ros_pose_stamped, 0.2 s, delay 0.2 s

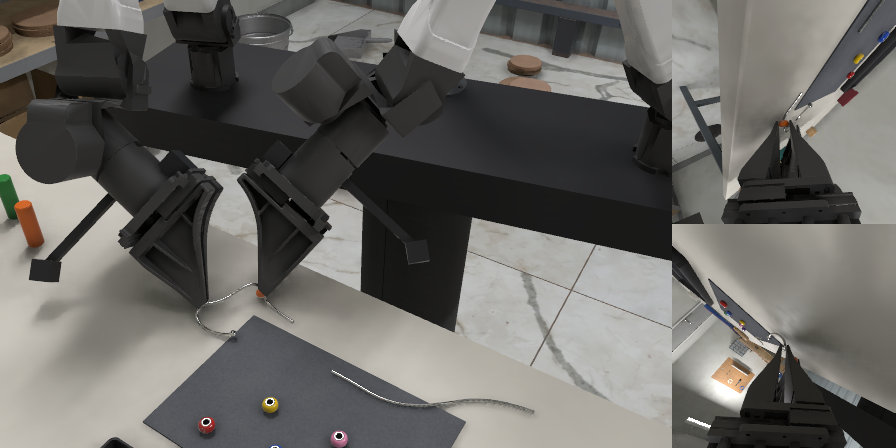R 423 -121 18, 13 82 -56, -81 -23 -53, 6. L 378 -60 17, 63 -49 -60, 77 30 57, 14. Camera 816 183 475, -74 -29 -61, -36 93 0
right_pose: {position: {x: 0.4229, y: -0.1210, z: 0.0181}, orientation: {x: -0.767, y: 0.435, z: 0.166, w: 0.442}}
right_gripper: {position: 0.0059}
left_pose: {position: {x: 0.3780, y: -0.0600, z: 0.0165}, orientation: {x: 0.592, y: 0.670, z: 0.030, w: 0.446}}
left_gripper: {position: 0.0143}

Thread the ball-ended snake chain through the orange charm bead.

right_pose: {position: {x: 0.4252, y: -0.1214, z: 0.0217}, orientation: {x: -0.763, y: 0.441, z: 0.165, w: 0.443}}
right_gripper: {position: 0.0400}
left_pose: {position: {x: 0.3806, y: -0.0601, z: 0.0225}, orientation: {x: 0.583, y: 0.677, z: 0.032, w: 0.448}}
left_gripper: {position: 0.0498}
